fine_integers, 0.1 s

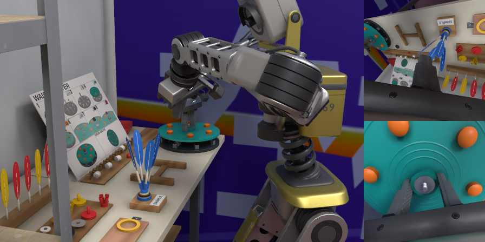R 204 -520 65, 0 1 -100, 66 75 0, 43. L 310 99 291, 6 -57 -82, 77 55 -33, 0. Base. Camera 416 1164 582, -10 -95 -28, -99 11 1
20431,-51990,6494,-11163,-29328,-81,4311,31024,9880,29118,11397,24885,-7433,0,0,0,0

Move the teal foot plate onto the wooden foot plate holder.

20440,-51889,9194,-11168,-29344,-65,3308,31007,9930,29134,11396,24878,-7437,0,-4,-1,-3
